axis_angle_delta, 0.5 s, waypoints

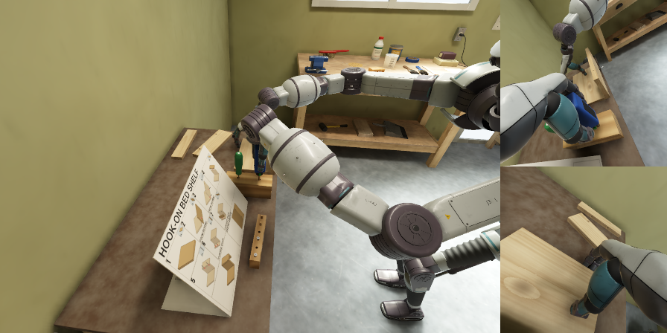R 951 -271 28, -14 1 -99, 99 1 -14, 90, tips 21 2 153, 30 113 155, 5 113 154. L 868 47 165, 1 0 -100, -19 98 0, 56, tips 21 -19 153, 30 -96 155, 5 -96 154. Base. Camera 812 788 727, 10 -78 -62, -99 -13 1

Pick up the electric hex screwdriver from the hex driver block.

right position: 0.1 -0.1 -0.6; rotation: -0.17 -0.98 -0.07 0.8; gripper: 7.6; thumb: 0.1 0.9 0.1; index: 0.0 -0.1 0.0; middle: 0.0 -0.1 0.0
left position: 0.1 -0.1 0.2; rotation: 0.38 0.92 0.06 0.1; gripper: 3.9; thumb: 0.0 -0.8 0.0; index: 0.0 1.0 0.0; middle: 0.0 1.0 0.0
base: 0.0 0.0 0.0
